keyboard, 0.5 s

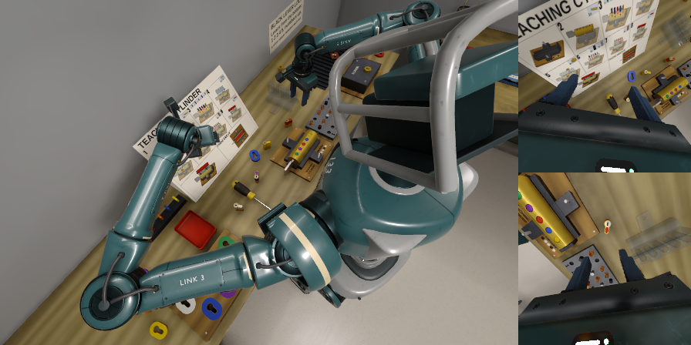R 106 668 670, -1 100 0, -63 -1 78, 50. L -209 542 391, -10 85 52, 98 0 19, 90. Base. Camera 823, -6 88 47, 100 7 0

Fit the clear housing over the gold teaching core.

R> a30 w75 k1 e42
